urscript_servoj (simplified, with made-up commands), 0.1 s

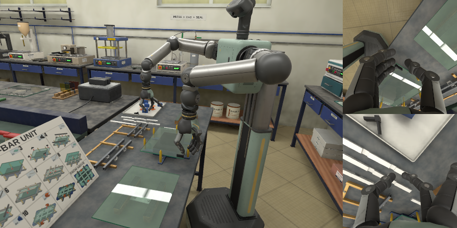R joints 101 37 -127 89 -63 11 -56, 555 -281 941, -5 -2 -100, -95 -30 5, 13, tips 0 -19 145, 23 103 129, 0 11 146, -23 102 130. L joints 105 72 -116 121 -78 -2 -32, 409 376 990, -1 1 -100, 98 18 -1, 20, tips 0 20 144, 23 -18 146, 0 -18 146, -23 -19 146. Torso joints 827. Base. Camera 601 1156 1456, -14 -92 -36, -99 14 3
right: servoj([1.7713, 0.6472, -2.2083, 1.5558, -1.0965, 0.1906, -0.9804])
right: rq_move(230)
right: set_thumb([0.000, -0.019, 0.145])
right: set_index([0.023, 0.103, 0.129])
right: set_middle([0.000, 0.011, 0.146])
right: set_ring([-0.023, 0.102, 0.130])
left: servoj([1.8384, 1.2550, -2.0332, 2.1082, -1.3586, -0.0364, -0.5583])
left: rq_move(214)
left: set_thumb([0.000, 0.020, 0.144])
left: set_index([0.023, -0.018, 0.146])
left: set_middle([0.000, -0.018, 0.146])
left: set_ring([-0.023, -0.019, 0.146])
set_torso([0.827])
set_base([0.000, 0.000, 0.0000])

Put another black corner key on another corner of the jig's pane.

right: servoj([1.7029, 0.6635, -2.1585, 1.4051, -1.1184, 0.2028, -1.0199])
right: rq_move(247)
right: set_thumb([0.000, -0.014, 0.144])
right: set_index([0.023, 0.099, 0.132])
right: set_middle([0.000, 0.005, 0.144])
right: set_ring([-0.023, 0.100, 0.132])
left: servoj([1.8336, 1.2536, -2.0356, 2.1058, -1.3530, -0.0403, -0.5597])
left: rq_move(215)
left: set_ring([-0.023, -0.018, 0.146])
set_torso([0.830])
set_base([0.000, 0.000, 0.0002])
